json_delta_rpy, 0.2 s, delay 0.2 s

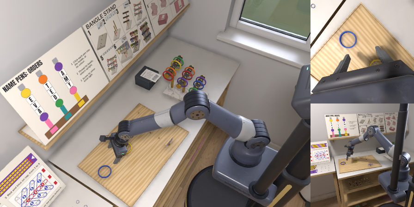R 620 368 879, 30 22 -93, 82 -56 13, 79. Base. Camera 90 815 2078, 34 -54 -77, -85 -53 0

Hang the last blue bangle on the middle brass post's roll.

{"arm": {"position": {"x": 1.5, "y": 19.7, "z": -10.8}, "rotation": {"roll": 3.3, "pitch": 0.1, "yaw": -0.1}}}
